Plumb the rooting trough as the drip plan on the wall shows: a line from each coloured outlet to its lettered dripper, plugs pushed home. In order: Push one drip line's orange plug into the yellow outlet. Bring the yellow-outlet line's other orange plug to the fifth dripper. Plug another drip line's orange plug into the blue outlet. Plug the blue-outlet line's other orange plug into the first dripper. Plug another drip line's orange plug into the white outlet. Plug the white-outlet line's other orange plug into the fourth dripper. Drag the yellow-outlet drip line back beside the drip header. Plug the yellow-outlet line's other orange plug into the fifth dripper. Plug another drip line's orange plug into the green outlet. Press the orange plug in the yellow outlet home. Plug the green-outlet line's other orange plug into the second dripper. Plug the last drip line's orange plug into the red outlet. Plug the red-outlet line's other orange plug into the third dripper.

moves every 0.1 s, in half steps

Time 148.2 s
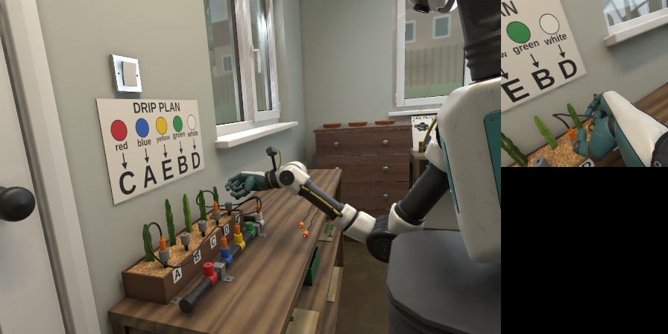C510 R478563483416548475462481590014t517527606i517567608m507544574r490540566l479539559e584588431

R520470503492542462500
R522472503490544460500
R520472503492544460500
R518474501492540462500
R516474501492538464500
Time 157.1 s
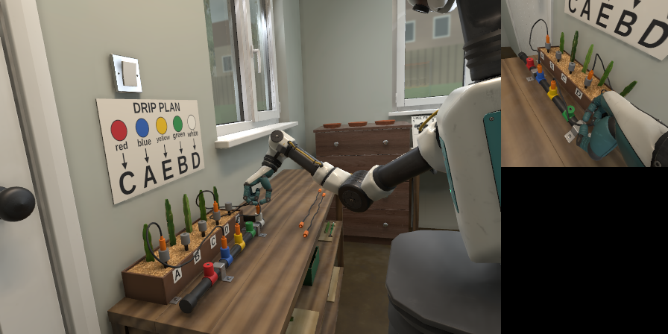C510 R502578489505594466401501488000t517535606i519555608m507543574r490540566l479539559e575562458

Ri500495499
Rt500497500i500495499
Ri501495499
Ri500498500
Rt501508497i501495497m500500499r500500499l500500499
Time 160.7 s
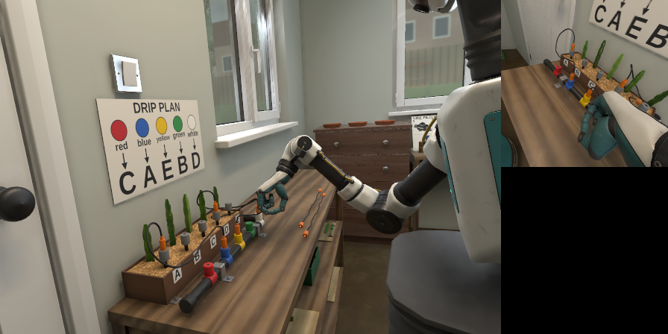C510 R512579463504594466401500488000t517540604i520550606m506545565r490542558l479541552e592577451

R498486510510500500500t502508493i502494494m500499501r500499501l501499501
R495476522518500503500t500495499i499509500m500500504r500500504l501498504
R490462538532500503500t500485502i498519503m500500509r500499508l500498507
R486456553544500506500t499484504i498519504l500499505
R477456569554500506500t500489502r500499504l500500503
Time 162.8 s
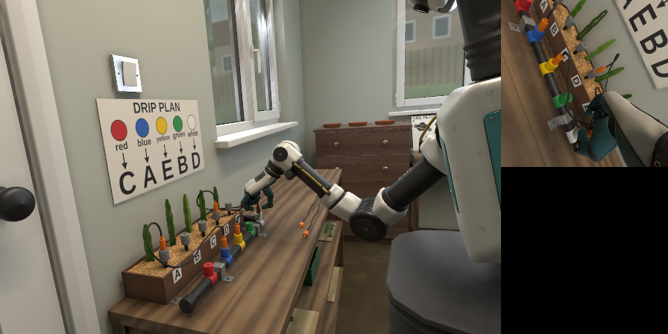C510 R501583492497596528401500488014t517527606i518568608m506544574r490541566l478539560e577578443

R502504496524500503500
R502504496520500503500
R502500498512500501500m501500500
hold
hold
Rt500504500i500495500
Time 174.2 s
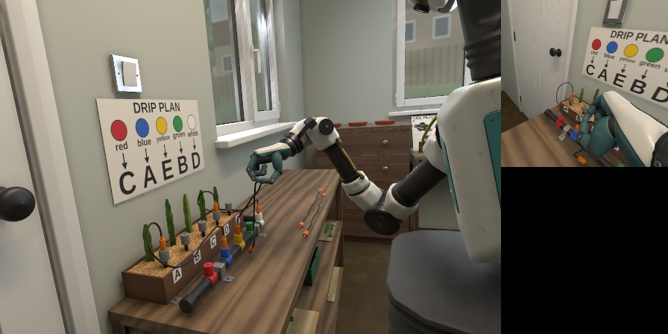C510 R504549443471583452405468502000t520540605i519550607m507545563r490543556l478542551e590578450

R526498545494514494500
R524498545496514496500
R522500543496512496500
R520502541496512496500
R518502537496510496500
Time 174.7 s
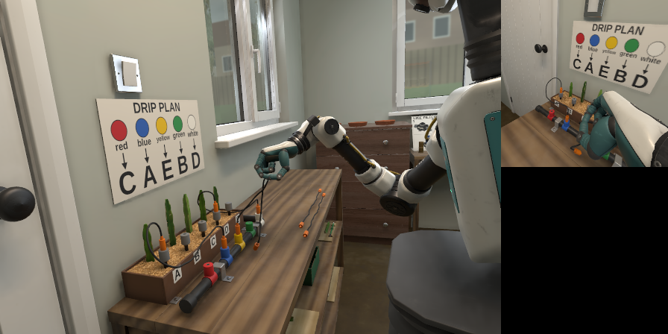C510 R509549454470582452405473514000t520540605i519550607m507545563r490543556l478542551e606569461

R517502533498508496500
R515502527498506496500
R513504523498506498500
R509506516
R508508510500504500500
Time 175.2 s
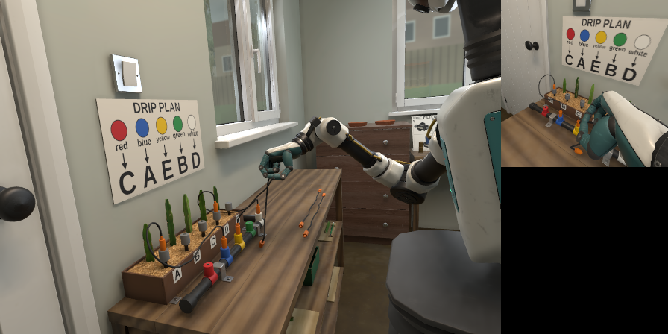C510 R512551460469582452405475518000t520540605i519550607m507545563r490543556l478542551e616563466

R506510504
R504508500
hold
hold
R500496498
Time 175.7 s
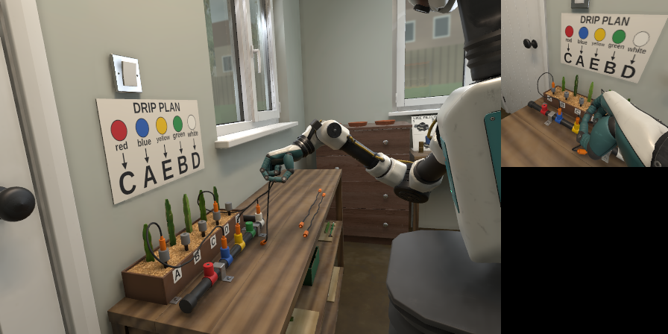C510 R513553461469582452405475519000t520540605i519550607m507545563r490543556l478542551e619562466

hold
hold
hold
hold
hold
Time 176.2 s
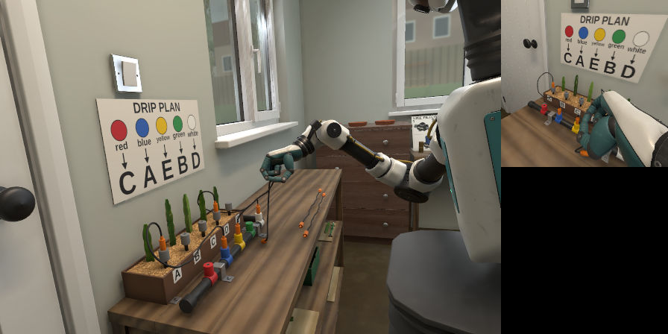C510 R513553461469582452405475519000t520540605i519550607m507545563r490543556l478542551e619562466

hold
hold
hold
hold
hold
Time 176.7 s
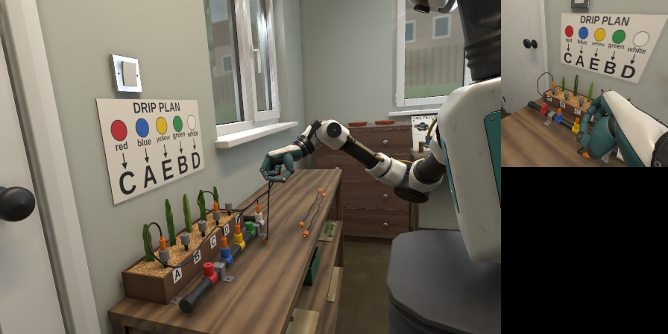C510 R513553461469582452405475519000t520540605i519550607m507545563r490543556l478542551e619562466

hold
hold
hold
hold
hold
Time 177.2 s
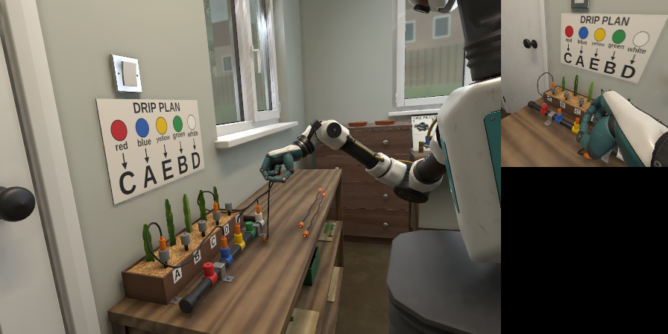C510 R513553461469582452405475519000t520540605i519550607m507545563r490543556l478542551e619562466

hold
hold
R499498486498498500500
R497498474496498498500
R496500458494498498500
R492502444494498498500
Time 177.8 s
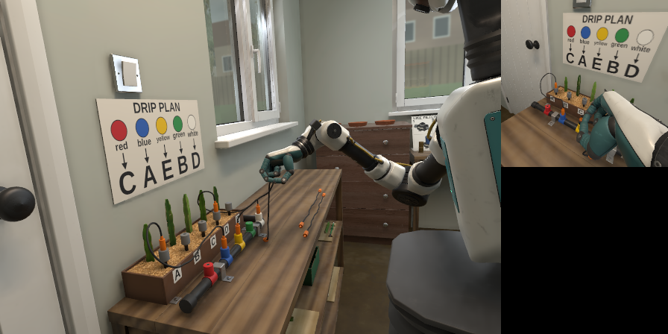C510 R512553457470581450405476519000t520540605i519550607m507545563r490543556l478542551e616565464

R489510425490496498500
R482518413488494497500
R474532403484492495500
R466544400484492495500
R466560410486494495500
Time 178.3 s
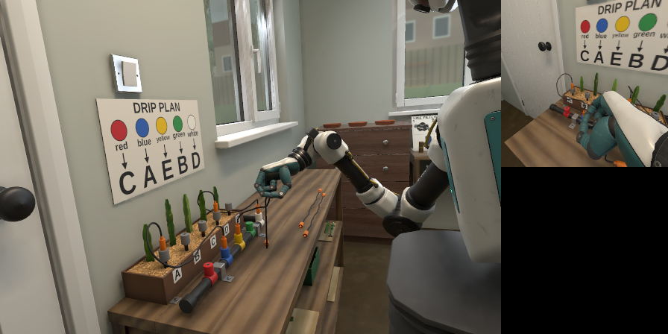C510 R508558439474577441403480517000t519540605i519550607m507545563r490543556l478542551e600583445

R471572427490496498500
R480576449494498498500
R487568467
R491550482
R495536488
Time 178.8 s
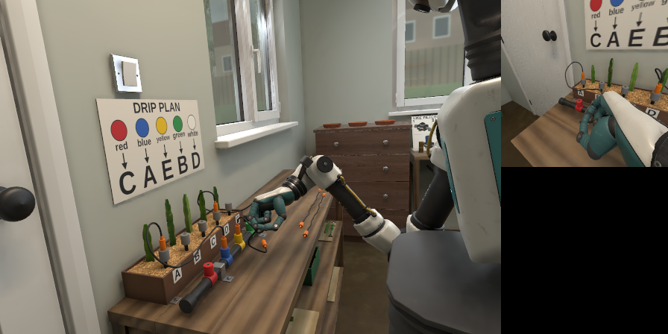C510 R502576425477573436403483516000t520540605i519550607m507545563r490543556l478542551e593594421

R498518492t501517489i504485488m499500502r500499502l500499501
Rt499501498i500502498m499499507r500499504l501498505
Rt498489501i498515501m500499506r500497507l501498507
R500496498t498486502i498517501m500499508r500498507l501499506
Rt499485503i497517502r500499505
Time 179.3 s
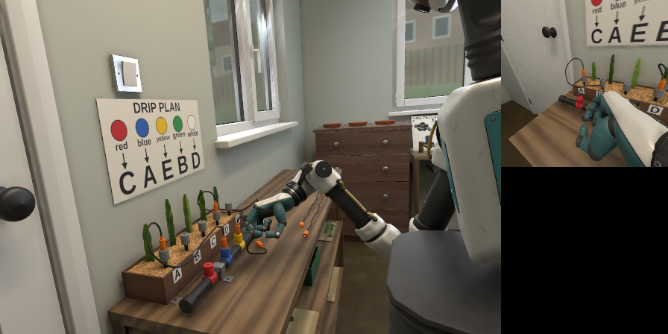C510 R502579424477573436403483516002t518534605i518559607m506544569r490540562l479539556e593595419

Rt500495501i499509500m500499504l500500502
Ri500501500m500500502r500500502
Rt500502499i500497500r500500501
hold
Rt500501500
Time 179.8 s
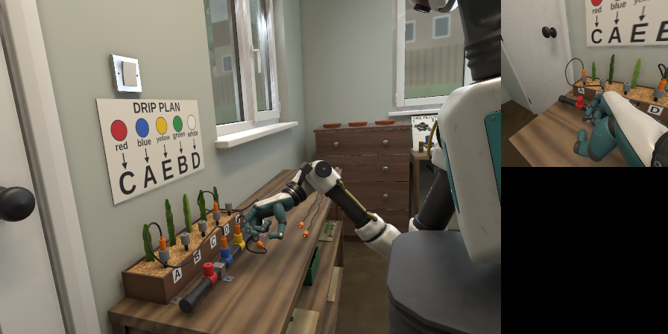C510 R502579424477573436403483516014t517526606i517568607m506543575r490540566l479539559e593595419

Ri500499500
hold
hold
hold
hold
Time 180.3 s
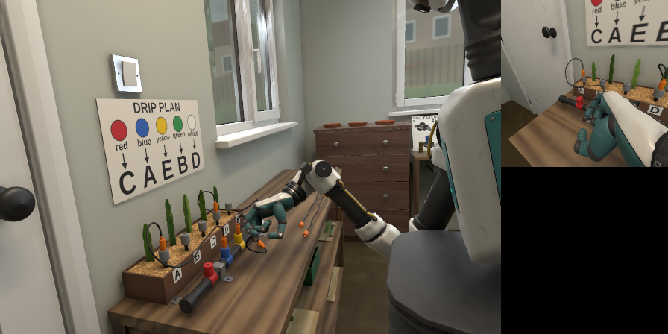C510 R502579424477573436403483516013t517527606i517567608m506543575r490540566l479539559e593595419

hold
hold
hold
hold
hold
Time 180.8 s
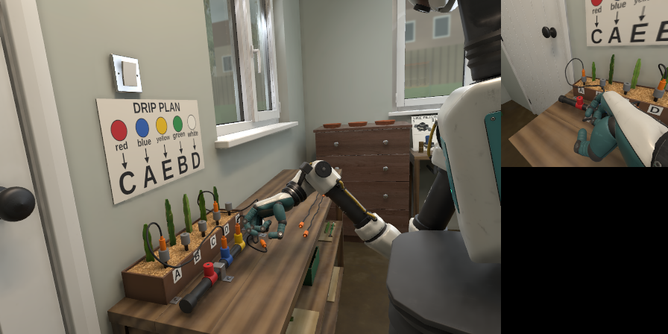C510 R502579424477573436403483516013t517527606i517567608m506543575r490540566l479539559e593595419

hold
hold
hold
hold
hold
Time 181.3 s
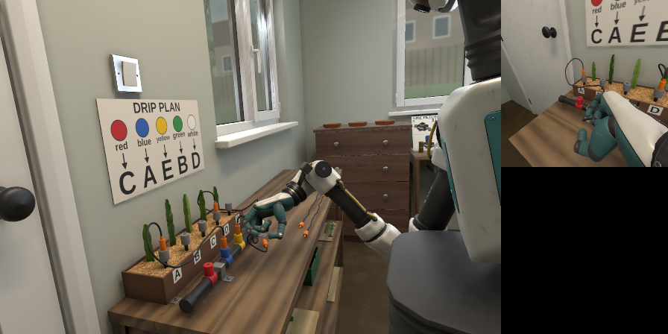C510 R502579424477573436403483516013t517527606i517567608m506543575r490540566l479539559e593595419

hold
hold
hold
hold
hold
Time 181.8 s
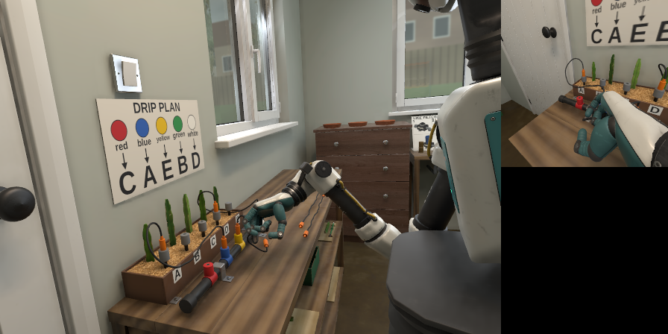C510 R502579424477573436403483516013t517527606i517567608m506543575r490540566l479539559e593595419

hold
R504484502506498500500
R510468506512496501500
R515446517524492501500
R519438527534488502500
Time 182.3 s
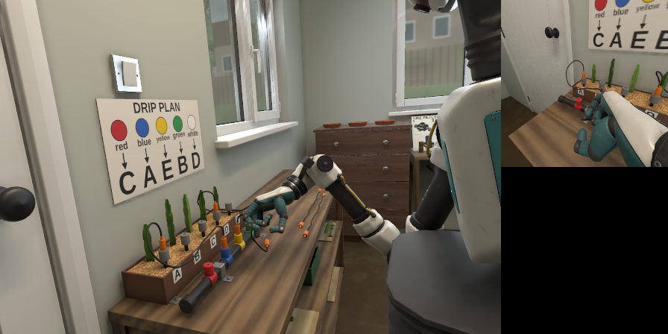C510 R504574426478578441402482512013t517527606i517567608m506543575r490540566l479539559e591594422

R510450546546484504500
R499474564552482502500
R491494572556482502500
R489504570558482503500
R489516562558482505500
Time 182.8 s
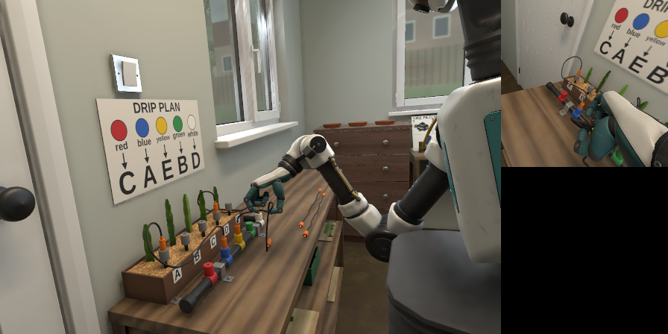C510 R504569442482595475403479490013t517527606i517567608m506543575r490540566l479539559e582587432

R490524556556482504500
R492534550558482503500
R492540546558482503500
R494544542558482503500
R494546542558482505500
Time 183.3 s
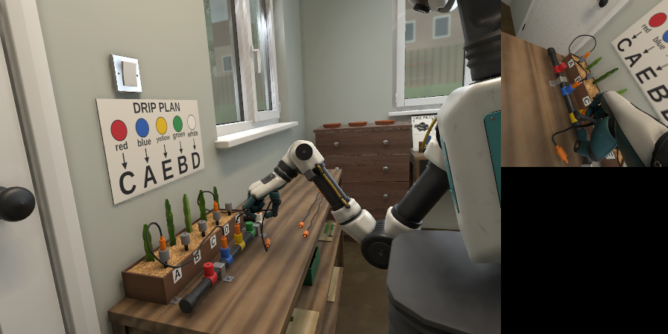C510 R501578457480596518407487467013t517527606i517567608m506543575r490540566l479539559e578589424

R494552538556484504500
R495562532550486502500
R497566522538490502500m500501500
R499566512526492501500
R502552504514496501500
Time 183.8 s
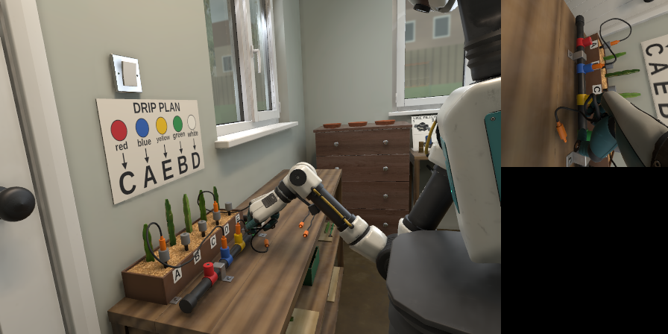C510 R500592465474584548411498454014t517527606i517568608m506544575r490540566l479539559e583594414

R502540498508498500500
R502526498504500498500i500499500m499499499
Rm499499498
hold
Rm499498498
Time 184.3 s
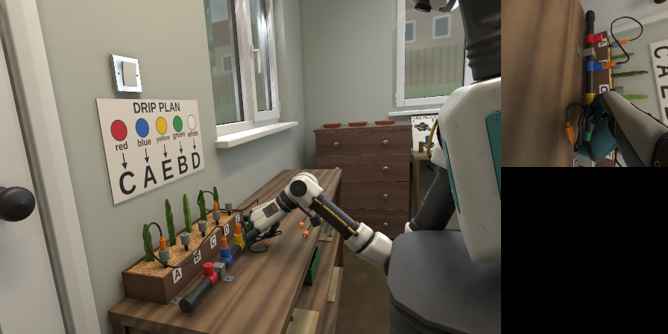C510 R500597465473581551411500453014t517527606i517568608m506545575r490540566l479539559e585595411

Ri500499500
hold
Rm500499499
Ri500499499
hold
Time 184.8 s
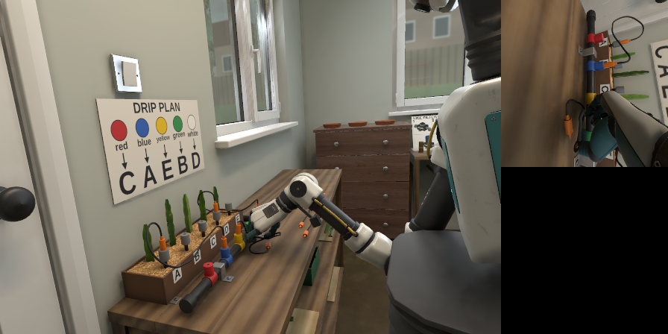C510 R500597465473581551411500454013t517527606i517567608m506543574r490540566l479539559e585595411

Ri500499499
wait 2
R502494498
R502484498m501500500
R500470498
R500458498
R500456498m500501500
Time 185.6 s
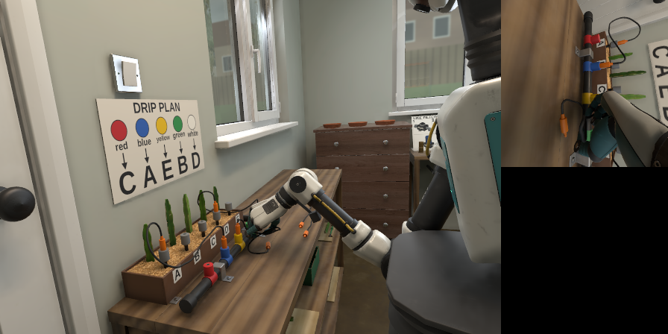C510 R500593466474582551411501454013t517527606i517567607m507543574r490540566l479539559e583594412

R500460498
R500474496i500501501m499501501
hold
Rm500500501
hold
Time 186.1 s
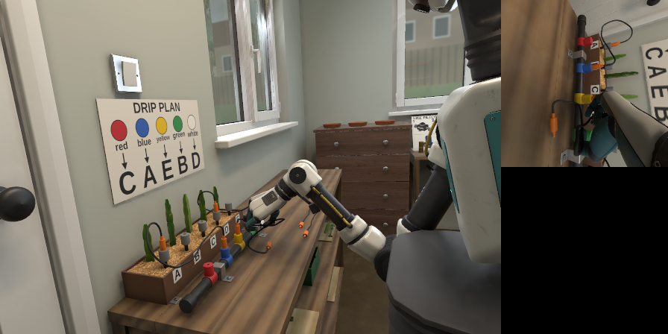C510 R500588465474582551411501454014t517527606i517567608m506544575r490540566l479539559e581593413

hold
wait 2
R500486498
R500474498
R498458494
R497450488
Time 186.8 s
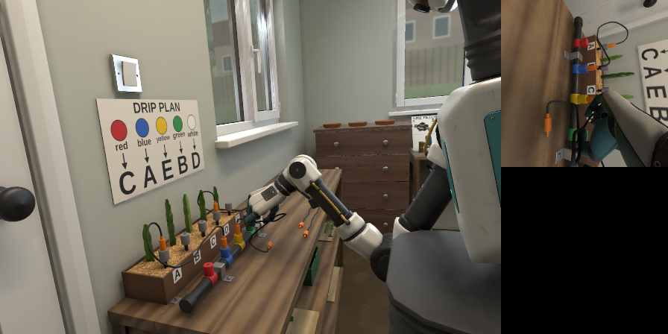C510 R500585465474582551411501454014t517527606i517567608m506544575r490540566l479539559e578592414

R493446478
R491450472
R491458472
R493468478
hold
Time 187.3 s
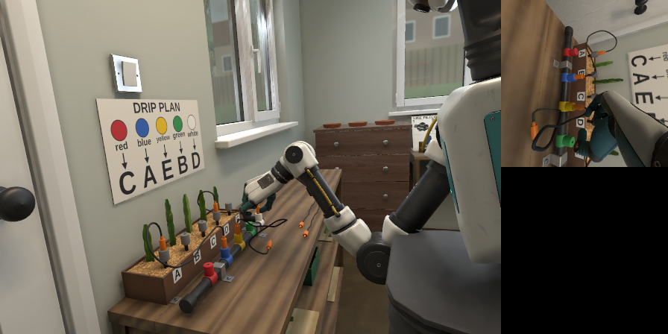C510 R498574460474582551411500454014t517527606i517567608m506544575r490540566l479539559e568588409

R498492494
hold
hold
hold
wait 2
B500504500
